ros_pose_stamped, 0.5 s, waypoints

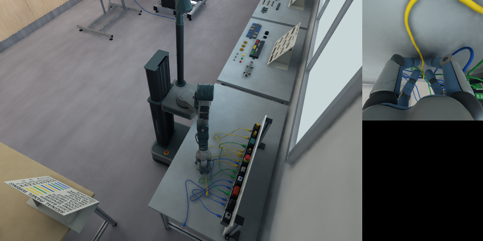R 385 -440 26, 29 -51 -81, 89 -16 42, 26, tips 0 -23 158, 23 0 158, 0 22 158, -22 0 157. Base. Camera 497 -1027 1385, -25 54 -81, 91 41 -1
pose: {position: {x: 0.3846, y: -0.4402, z: 0.0264}, orientation: {x: 0.761, y: 0.570, z: -0.041, w: 0.307}}
gripper: {position: 0.0258}
thumb: {thumb_x: 0.0000, thumb_y: -0.0225, thumb_z: 0.1576}
index: {index_x: 0.0228, index_y: 0.0000, index_z: 0.1575}
middle: {middle_x: 0.0000, middle_y: 0.0223, middle_z: 0.1576}
ring: {ring_x: -0.0221, ring_y: 0.0000, ring_z: 0.1574}
base: {forward: 0.0000, left: 0.0000, turn_left: 0.000}

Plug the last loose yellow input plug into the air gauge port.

pose: {position: {x: 0.3749, y: -0.4302, z: 0.0162}, orientation: {x: 0.761, y: 0.571, z: -0.041, w: 0.305}}
gripper: {position: 0.0063}
thumb: {thumb_x: 0.0000, thumb_y: -0.0121, thumb_z: 0.1578}
index: {index_x: 0.0131, index_y: 0.0000, index_z: 0.1576}
middle: {middle_x: 0.0000, middle_y: 0.0119, middle_z: 0.1577}
ring: {ring_x: -0.0123, ring_y: 0.0000, ring_z: 0.1575}
